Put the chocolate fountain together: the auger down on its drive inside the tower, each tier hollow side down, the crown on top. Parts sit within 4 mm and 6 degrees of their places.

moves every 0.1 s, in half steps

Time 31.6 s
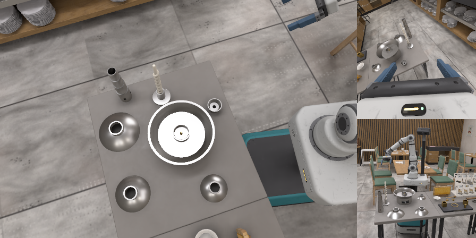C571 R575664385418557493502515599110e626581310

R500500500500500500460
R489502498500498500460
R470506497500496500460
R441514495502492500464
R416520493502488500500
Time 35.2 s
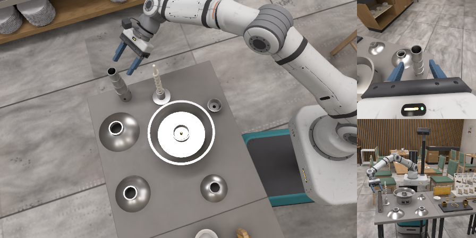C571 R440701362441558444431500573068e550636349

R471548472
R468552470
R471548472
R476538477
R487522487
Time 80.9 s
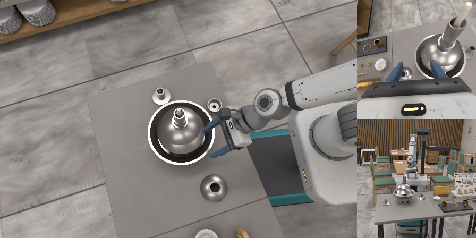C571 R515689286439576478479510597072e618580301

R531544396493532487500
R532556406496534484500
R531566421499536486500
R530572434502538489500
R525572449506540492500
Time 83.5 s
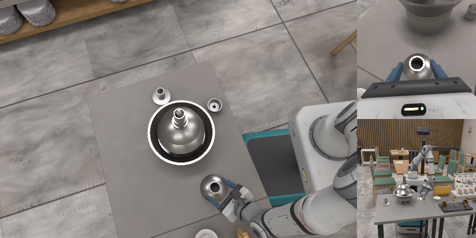C571 R523741261449571548568500574072e573610253

R491514506
R497504503
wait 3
R500500500500500500463
hold
hold
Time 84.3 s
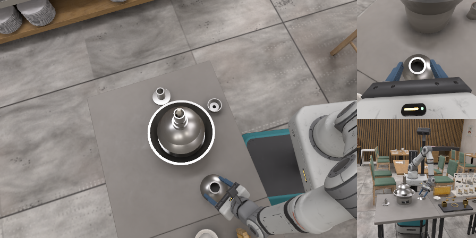C571 R521743261448571547568500574070e572612252

hold
hold
hold
hold
hold
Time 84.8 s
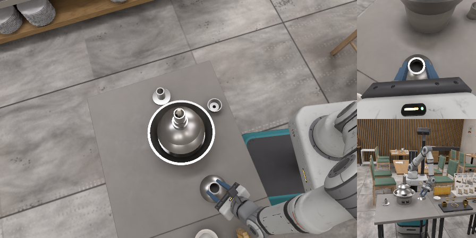C571 R521743261448571548568500574043e572612252

R502488500
R502470500
R500442502
R497414507
R494394512
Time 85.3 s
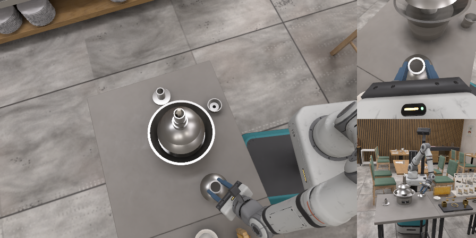C571 R521732262448571547568500574043e577604258

R491386516500500500500
R488384519500498500500
R487384522
R486386526500498500500
R484386526
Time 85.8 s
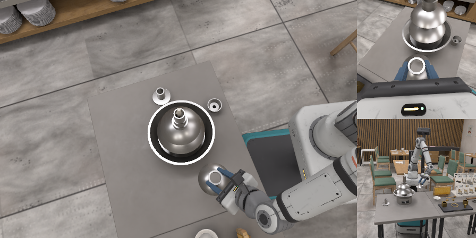C571 R518701267448572546566500575043e594589276

R481386531
R481388531502498500500
R478390536
R477392540500498502500
R472396546500498502500
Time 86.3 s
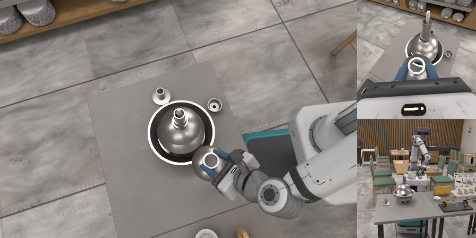C571 R512673276447572545565500576043e609582291

R469400552
R463408560500498500500
R459416569500496500500
R453432579
R447450588
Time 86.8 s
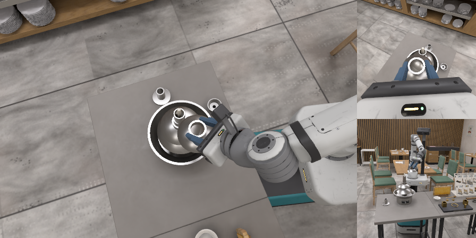C571 R503654291446572544563500577043e616581298

R447478588500498502500
R451506581
R465534560
R478556536502500500500
R489566515
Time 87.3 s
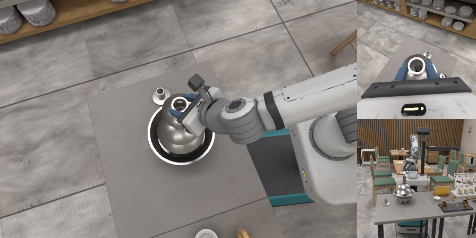C571 R492657308446572544563500578043e610581299

R497566505
R502556500
R502538500
R502520500
hold
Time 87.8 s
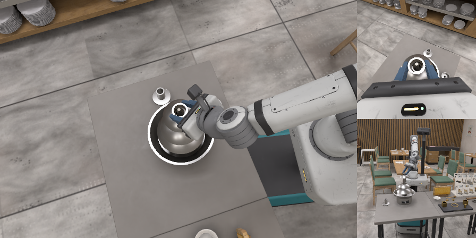C571 R492669309446571544563500578043e605582298

hold
hold
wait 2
R497508503
R495516505
R497522505
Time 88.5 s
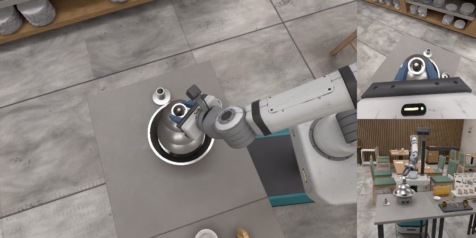C571 R492670309446572544563500578043e604583298

R499520502
R500524500
R500530500
R500534500
R501532498
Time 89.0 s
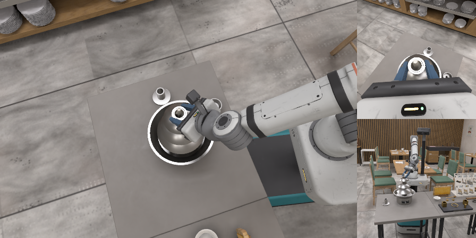C571 R492678310446571544563500578043e600584297

R500528498
R500522500
hold
hold
R502500500
